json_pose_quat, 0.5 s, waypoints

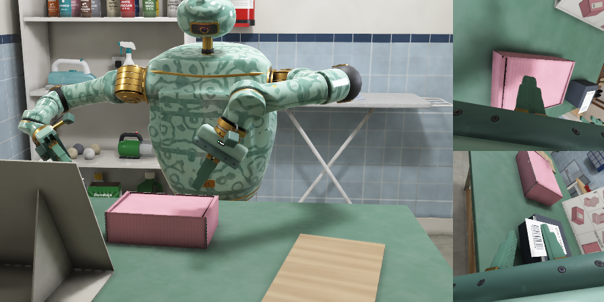R 395 -319 100, 51 75 -43, 66 -1 75, 40. L 611 89 139, 15 -49 -86, -3 -87 49, 0. Base. Camera 1764 374 500, -95 -18 -24, -19 98 0
{"right": {"position": [0.395, -0.319, 0.100], "rotation": [0.003, 0.469, 0.704, 0.533], "gripper": 0.040}, "left": {"position": [0.611, 0.089, 0.139], "rotation": [0.253, 0.964, 0.003, 0.077], "gripper": 0.000}, "base": [0.000, 0.000, 0.000]}

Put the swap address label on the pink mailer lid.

{"right": {"position": [0.426, -0.319, 0.096], "rotation": [0.004, 0.470, 0.705, 0.531]}}
